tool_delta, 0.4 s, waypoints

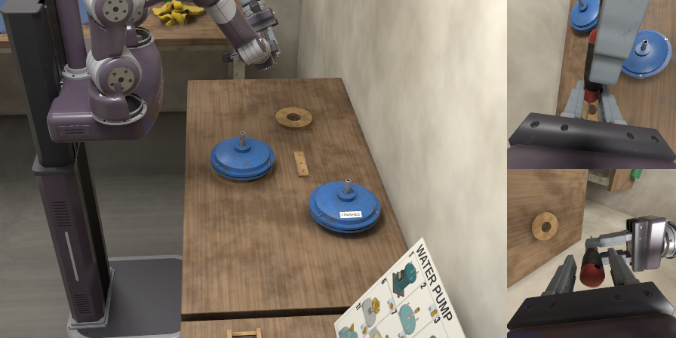R 57 771 1539, 22 49 84, -38 -76 54, 56. L 71 791 1583, 39 78 -49, -90 44 -1, 27. Base. Camera 1080, 1 61 79, 100 -2 0

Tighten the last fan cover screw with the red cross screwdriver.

R499499515500500500500 L500500500500500500474
